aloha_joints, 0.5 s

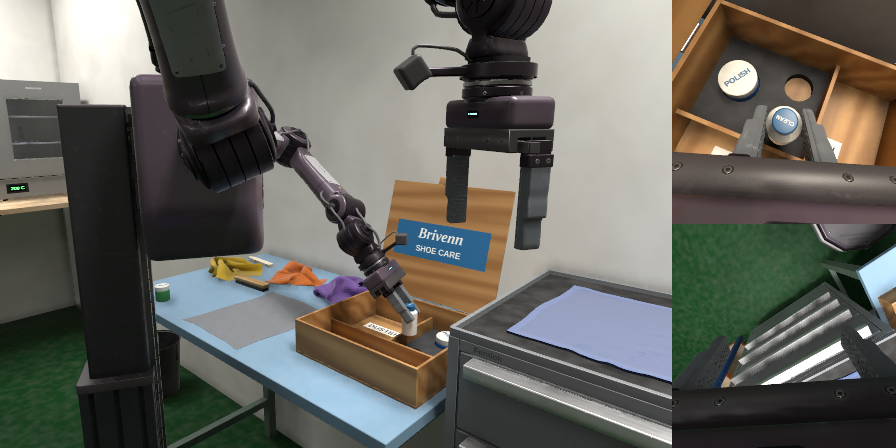R joints 21 140 -13 120 -77 47 110, 310 -439 422, 0 0 -100, 0 100 0, 110. L joints 81 48 -118 117 -18 -29 93, 469 52 108, 48 -44 -76, -68 -74 0, 32. Torso joints 796. Base. Camera 28 -846 523, 28 94 -21, 96 -29 0
[1.422, 0.839, -2.054, 2.035, -0.309, -0.512, 1.630, 0.29, 0.374, 2.440, -0.225, 2.086, -1.337, 0.815, 1.916, 1.00, 0.796, 0.000, 0.000, 0.000]

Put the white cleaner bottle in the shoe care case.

[1.349, 0.764, -2.068, 1.933, -0.230, -0.510, 1.586, 0.24, 0.375, 2.438, -0.228, 2.088, -1.336, 0.813, 1.917, 1.00, 0.797, 0.000, 0.000, 0.000]
